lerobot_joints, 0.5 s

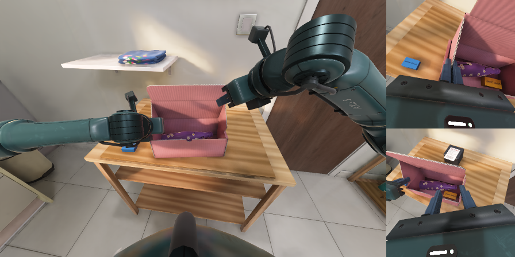R joints 86 44 -53 132 -117 97 50, 445 -120 289, 74 22 -64, 40 -91 15, 43. L joints 88 42 -89 127 -144 87 89, 504 126 156, 80 0 -60, 2 -100 3, 2. Torso joints 252. Base. Head -3 39. Camera 115 -4 451, 78 -4 -63, -5 -100 0
{"right_j1.pos": 85.7, "right_j2.pos": 43.6, "right_j3.pos": -53.2, "right_j4.pos": 132.2, "right_j5.pos": -117.0, "right_j6.pos": 96.9, "right_j7.pos": 50.0, "right_grip.pos": 39, "left_j1.pos": 88.2, "left_j2.pos": 42.2, "left_j3.pos": -89.3, "left_j4.pos": 127.4, "left_j5.pos": -144.4, "left_j6.pos": 86.5, "left_j7.pos": 88.7, "left_grip.pos": 2, "t1.pos": 251.6, "forward.pos": 0.0, "left.pos": 0.0, "turn_left.pos": 0.0, "pan.pos": -2.8, "tilt.pos": 38.7}

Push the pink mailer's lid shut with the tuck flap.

{"right_j1.pos": 90.1, "right_j2.pos": 39.7, "right_j3.pos": -50.0, "right_j4.pos": 120.3, "right_j5.pos": -104.1, "right_j6.pos": 92.4, "right_j7.pos": 24.6, "right_grip.pos": 67, "left_j1.pos": 88.3, "left_j2.pos": 42.1, "left_j3.pos": -89.4, "left_j4.pos": 127.1, "left_j5.pos": -144.2, "left_j6.pos": 86.4, "left_j7.pos": 88.2, "left_grip.pos": 4, "t1.pos": 251.5, "forward.pos": 0.0, "left.pos": 0.2, "turn_left.pos": 0.0, "pan.pos": -2.8, "tilt.pos": 38.7}
